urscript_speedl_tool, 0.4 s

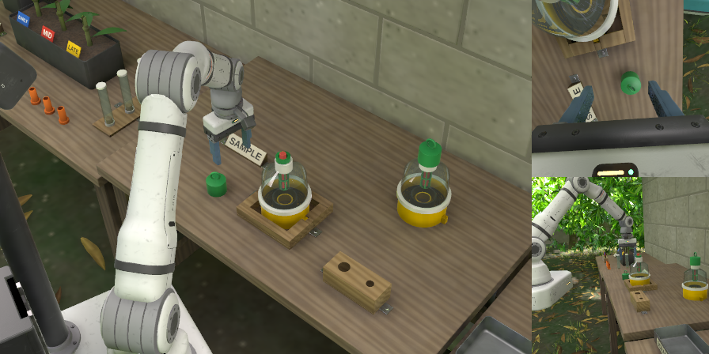R -128 1214 1335, 0 100 1, -78 0 -63, 76. Camera 1371, -3 70 72, 100 4 0

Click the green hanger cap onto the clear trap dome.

speedl(in_tool([-0.101, 0.045, 0.123, -0.01, 0.01, -0.16]), a=5)
rq_move(78)
